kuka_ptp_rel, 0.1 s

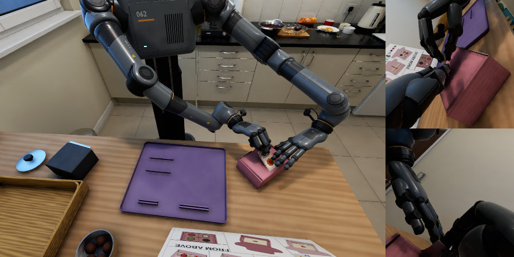R joints 61 -8 -104 47 -32 -63 128, 585 266 955, 74 24 -63, 60 20 77, 0, tips 17 40 123, 24 54 124, 6 52 125, -13 41 61. L joints 34 49 -19 56 102 -74 -100, 629 380 914, 29 -13 -95, -13 98 -17, 28, tips 58 -103 74, 33 -142 96, 6 -153 101, -22 -144 97. Torso joints 761. Camera 884 -88 1481, -66 18 -73, 27 96 -1

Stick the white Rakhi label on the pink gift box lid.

R: PTP_REL {A1 0.00, A2 0.03, A3 0.01, A4 0.06, A5 -0.01, A6 -0.02, A7 -0.01}
R: GRIP(0.4)
R: SET_thumb({thumb_x -1.0, thumb_y -1.0, thumb_z 0.0})
L: PTP_REL {A1 0.12, A2 -0.14, A3 -0.06, A4 -0.10, A5 -0.10, A6 0.07, A7 0.03}
L: GRIP(27.8)
